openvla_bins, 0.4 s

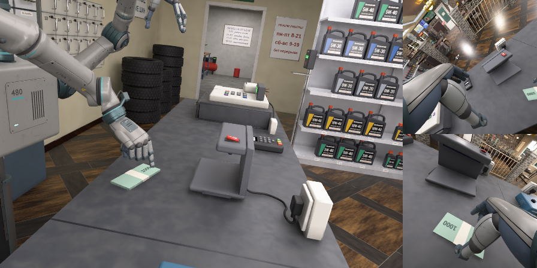R -184 73 823, -6 85 52, 89 29 -36, 52, tips 15 -1 122, 15 95 121, 6 36 87, -9 32 78, -18 32 70. L -117 -347 903, -12 94 32, -99 -14 6, 93, tips 15 10 122, 21 -103 119, 4 -105 123, -13 -106 119, -28 -102 98. Camera 410, 12 -94 -32

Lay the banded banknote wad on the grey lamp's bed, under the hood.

124 142 131 128 128 128 141 128 128 128 128 128 128 128 128 128 128 128 128 128 128 128 128 128 128 128 128 128 255 128 128 128 128 128 128 128 128 128 128 128 128 128 128 128
